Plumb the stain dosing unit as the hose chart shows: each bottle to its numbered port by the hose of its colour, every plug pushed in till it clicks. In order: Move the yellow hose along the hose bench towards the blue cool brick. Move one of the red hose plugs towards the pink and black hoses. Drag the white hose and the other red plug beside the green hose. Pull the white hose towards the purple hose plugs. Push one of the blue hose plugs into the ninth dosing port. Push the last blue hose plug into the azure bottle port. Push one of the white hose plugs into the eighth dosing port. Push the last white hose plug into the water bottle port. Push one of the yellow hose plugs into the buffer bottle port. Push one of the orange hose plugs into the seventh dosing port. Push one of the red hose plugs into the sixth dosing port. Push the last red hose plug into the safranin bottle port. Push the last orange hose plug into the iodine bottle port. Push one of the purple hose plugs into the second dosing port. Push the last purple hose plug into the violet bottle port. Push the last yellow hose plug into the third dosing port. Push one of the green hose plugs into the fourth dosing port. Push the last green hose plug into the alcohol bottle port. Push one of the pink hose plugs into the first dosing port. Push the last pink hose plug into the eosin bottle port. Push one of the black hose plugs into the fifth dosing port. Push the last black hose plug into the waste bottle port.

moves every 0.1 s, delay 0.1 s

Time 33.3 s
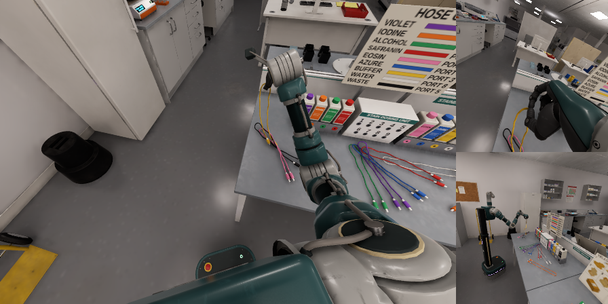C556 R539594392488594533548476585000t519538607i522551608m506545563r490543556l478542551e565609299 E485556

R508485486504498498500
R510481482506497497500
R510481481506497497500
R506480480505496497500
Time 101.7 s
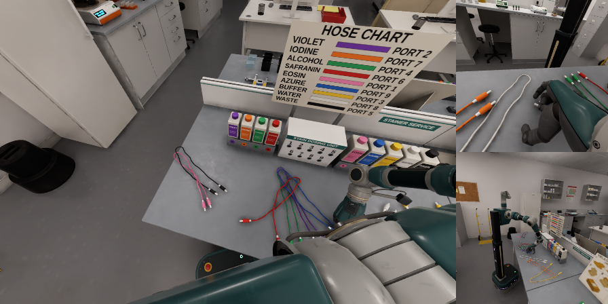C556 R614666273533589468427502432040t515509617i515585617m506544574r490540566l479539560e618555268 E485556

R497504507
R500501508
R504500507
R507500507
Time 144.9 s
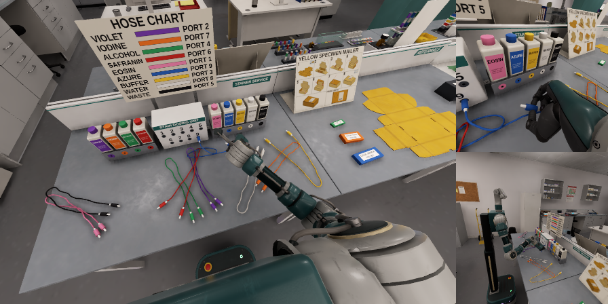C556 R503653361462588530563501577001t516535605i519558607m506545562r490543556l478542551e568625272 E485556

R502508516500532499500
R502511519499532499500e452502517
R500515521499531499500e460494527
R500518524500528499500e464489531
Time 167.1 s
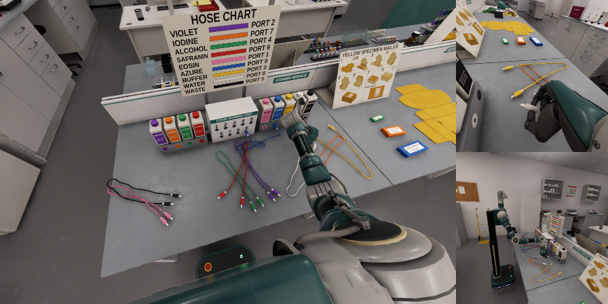C556 R596659382514589543594502466002t517534606i518558607m506545563r490543556l478542550e570617287 E485556

hold
hold
hold
hold
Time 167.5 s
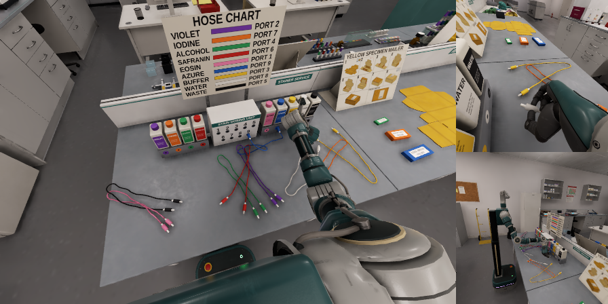C556 R597659381514589543594502465002t517534606i518558607m506545563r490543556l478542550e571617285 E485556

hold
hold
hold
hold
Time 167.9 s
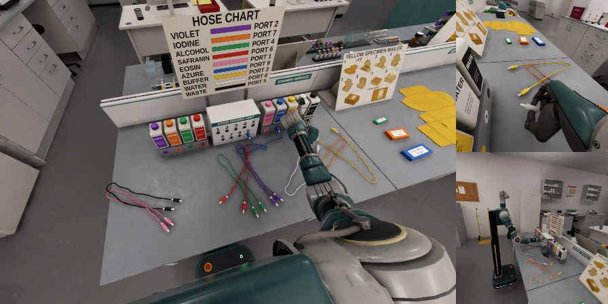C556 R597659382514589543594502466002t517534606i518558607m506545563r490543556l478542550e570617286 E485556

hold
R499499499
hold
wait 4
R478489494500496499500
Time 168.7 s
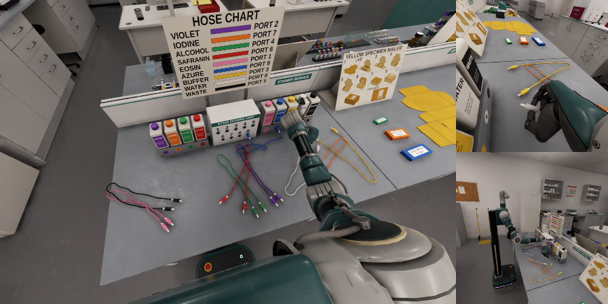C556 R597659382514589543594502465002t517534606i518558607m506545563r490543556l478542550e570617286 E485556

R456481489500491498500
R440482484500487497500t501508497i502492496
R436488484500485497500t501509496i502491495e493511485
R433494484501484497500t501511495i502489494e491511487
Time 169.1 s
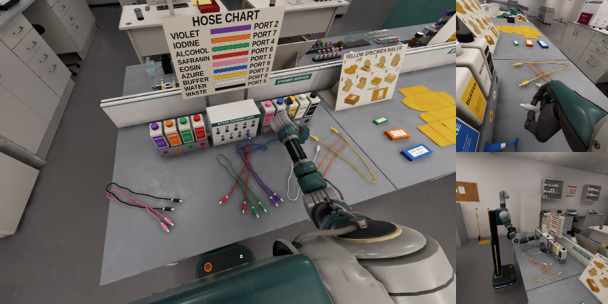C556 R579654378511589545598499478002t517534606i519557607m506545563r490543556l478542550e568620282 E485556

R433497484501483497500t502513493i502488493e489510488
R432500483501483497500t502515492i502487492e486510489
R433500484501483496500t502516491i503485491e485509492
R433503484501483497500t502514492i503487492e484508494
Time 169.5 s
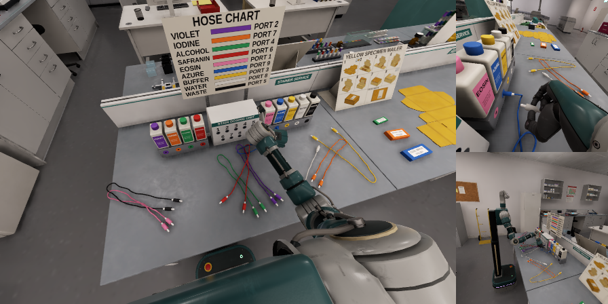C556 R552653372504588548600495501001t517535606i519557607m506545563r490543556l478542550e564625277 E485556

R434506484501484497500t502512494i502489493e482508495
R439513487501486498500t501507496i501493496m500501499e480507496
R446520492501489498500t501507497i499494497e478506498
R463524503501493499500t503508496i496494496
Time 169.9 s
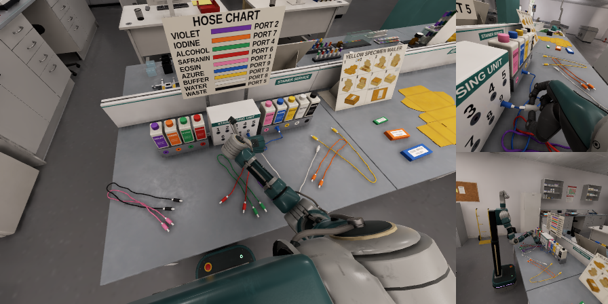C556 R526657367498587549597490522001t516534606i522557607m506545562r490543556l478542550e557628275 E485556

R480522511t503507497i500493497
R494513511t502508496i501492496m500499501
R498505504t502510495i502491495
Rt501509496i501492496
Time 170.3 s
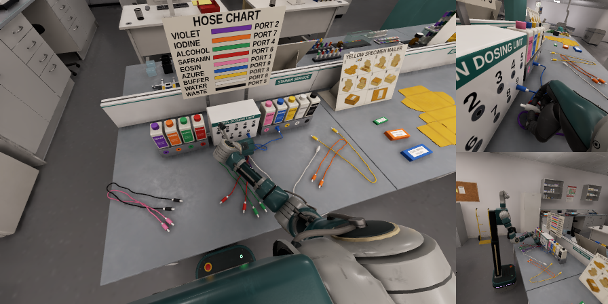C556 R519664370497587549596489526002t517534606i518557607m506545562r490543556l478542550e550628276 E485556

Rt501507497i501493497
R500499499500499500500
R500499499i501493496
hold
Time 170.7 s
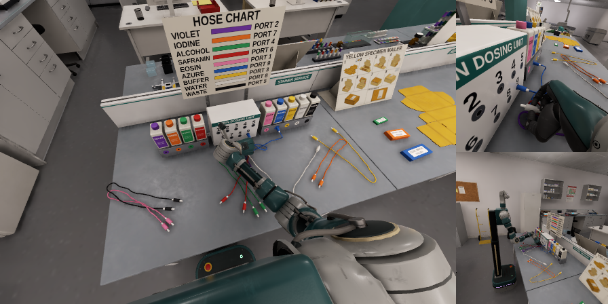C556 R519664370496587549596490527002t517534606i518557608m506545563r490543556l478542550e550628276 E485556

hold
hold
R498499504500502500500
R497499510500503500500
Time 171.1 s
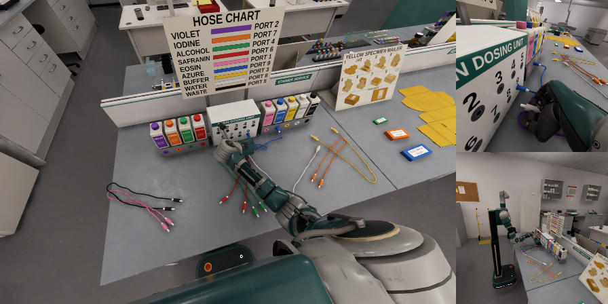C556 R519664370496587549596490527002t517534606i518557607m506545563r490543556l478542550e550628276 E485556

R497499513501503499500
R497500511501503499500
R497499508
R498499506
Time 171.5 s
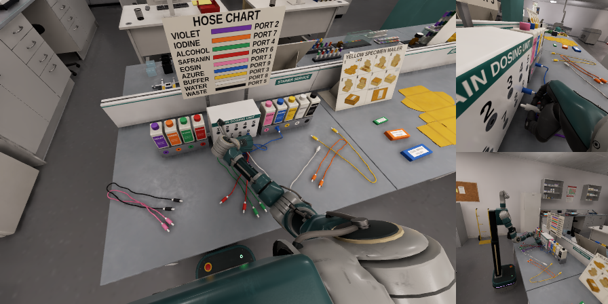C556 R518664375499587550597489522002t517534606i518557607m506545563r490543556l478542550e546627280 E485556

R498499506
R498499505
R498499505
R498499503
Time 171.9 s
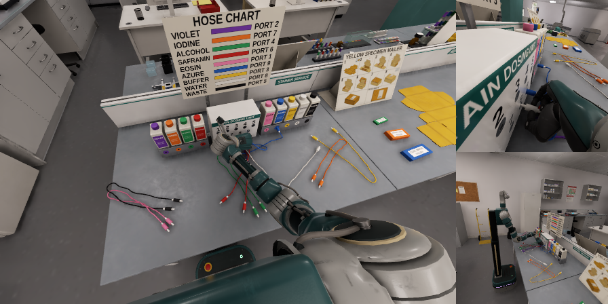C556 R518664378499587550597489522002t517534606i518557607m506545563r490543556l478542550e544626282 E485556

R498498502
R498499501500500500500t502509496i502492496
Rt502511495i502490495
Rt502512494i502489494
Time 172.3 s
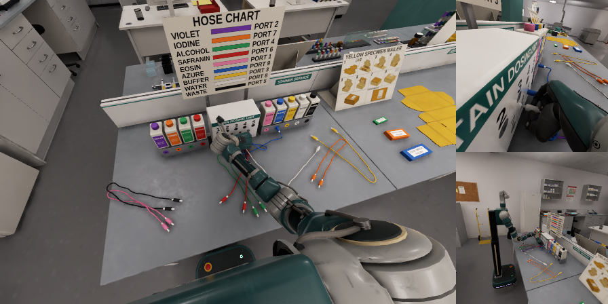C556 R517664379499587550597489522002t516534606i519557607m506545563r490543556l478542550e543626283 E485556

Rt503514492i502487492
Rt503515491i503486491
Rt503516491i503485491
hold
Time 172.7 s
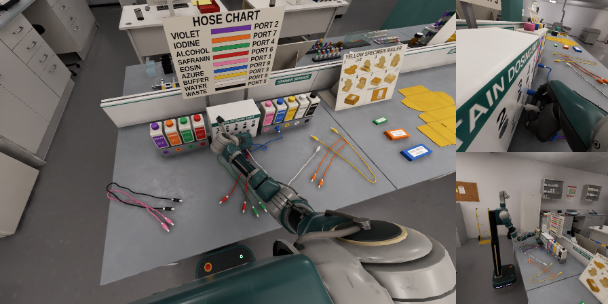C556 R517664379499587549597489522001t516535606i519557607m506545563r490543556l478542550e543626283 E485556

Rt504519489i503482488
R498497501500502500500t505525483i505477482l500500501
R496497503500504500500t505525482
R495497505500506500500t506527481i506475481
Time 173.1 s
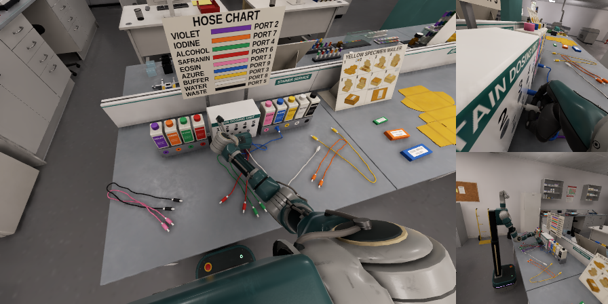C556 R517664379500587549597489520001t516535606i519557607m506545563r490543556l478542551e542626283 E485556

R495497507501506500500l501500500
R495496508501506500500
R495496509501505500500
R495496509501504500500
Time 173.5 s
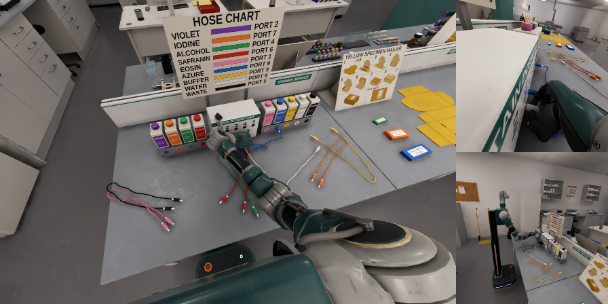C556 R516664381504587549599489512000t515536605i518558608m506545563r490543556l478542551e538625287 E485556

R495496510
R496497510
R497498508
R498497507
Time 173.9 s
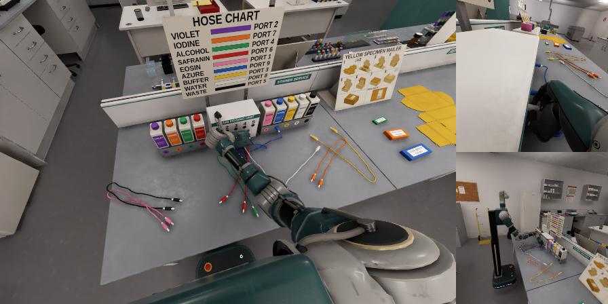C556 R516664382506587549599489509000t514537605i518558608m506545563r490543556l478542551e535624288 E485556

R499497507
R499496506
R500496505
R500497503503500501500
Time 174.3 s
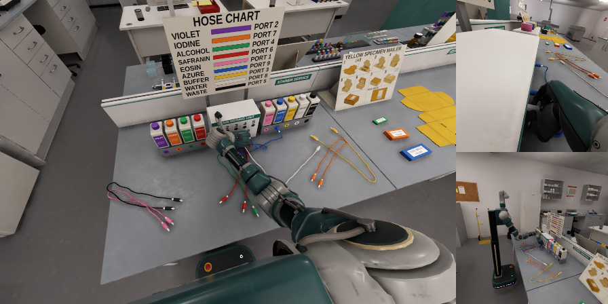C556 R516664382505587549599489509000t514536605i518558608m506545563r490543556l478542551e535624288 E485556

R500497501506499502500
R500497501e508501498
hold
hold
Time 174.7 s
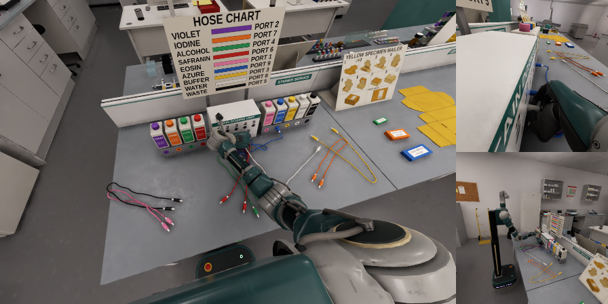C556 R516664382503585553599490510000t514536606i518558608m506545563r490543556l478542551e538625286 E485556

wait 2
R499498501t507524483i506476482m500500501r500500501
R499498500t505513492i503487491m500499505r500500503l500499501
R499499500t504497499i500502498m500501507r500498507l500499504
Rt503492501i499508500m500499509r500497508l501498505
Rt504491502i499509500r500498507l500499504
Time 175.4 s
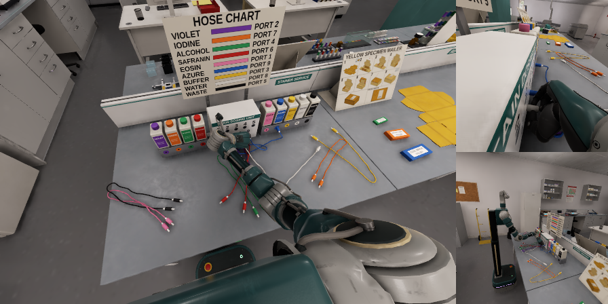C556 R516664381503585553599490510001t514535606i518558607m506544567r490542559l478541552e538625286 E485556

R500498498t502493501i499507501m500499504r500498504
R501490495t501498500i500502500m500500502r500500504l500500502
R505482493500501500500t500501499
R519477490500505500500t499501500r500501501
